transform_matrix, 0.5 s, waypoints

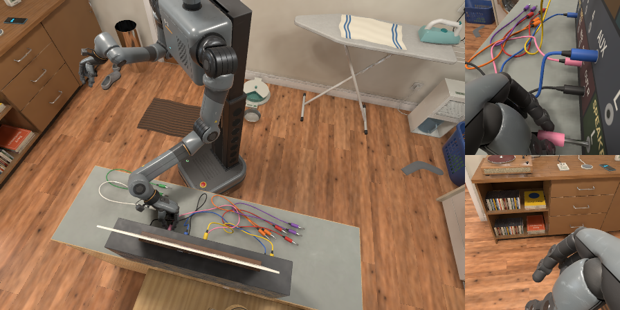R 484 -254 252, 46 30 -83, 32 -93 -16, 11, tips 17 27 124, 25 65 125, 6 44 75, -13 40 67. L 468 468 43, 33 48 -81, 92 -36 16, 1, tips 14 -34 124, 24 -58 125, 6 -45 64, -14 -42 57. Base. Camera 456 823 1076, -32 -41 -85, -83 56 5
right matrix: 0.824 0.324 0.464 0.484 0.198 -0.933 0.300 -0.254 0.531 -0.156 -0.833 0.252; gripper: 0.011; thumb: 0.017 0.027 0.124; index: 0.025 0.065 0.125; middle: 0.006 0.044 0.075; ring: -0.013 0.040 0.067
left matrix: 0.217 0.919 0.329 0.468 0.801 -0.361 0.478 0.468 0.558 0.160 -0.814 0.043; gripper: 0.001; thumb: 0.014 -0.034 0.124; index: 0.024 -0.058 0.125; middle: 0.006 -0.045 0.064; ring: -0.014 -0.042 0.057
base: 0.000 0.000 0.000

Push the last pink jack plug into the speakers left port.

right thumb: 0.017 0.026 0.124; middle: 0.006 0.044 0.074
left matrix: 0.217 0.919 0.330 0.474 0.801 -0.361 0.478 0.473 0.558 0.161 -0.814 0.042; gripper: 0.000; thumb: 0.017 -0.042 0.122; index: 0.023 -0.049 0.122; middle: 0.006 -0.045 0.065
